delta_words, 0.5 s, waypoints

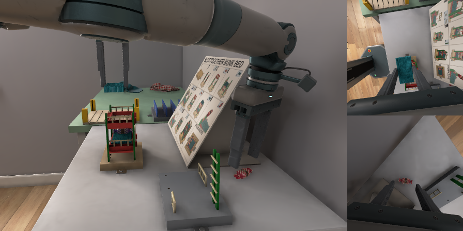R 161 235 578, -12 98 13, -72 0 -70, 72. L -163 84 746, 0 100 1, 99 0 14, 49. Base. Camera 1085, 0 23 97, 100 0 0

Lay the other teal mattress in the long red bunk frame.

R right 0 tipaway 0 L right 25 down 17 near 58 tipnear 1 close 3 B501499500
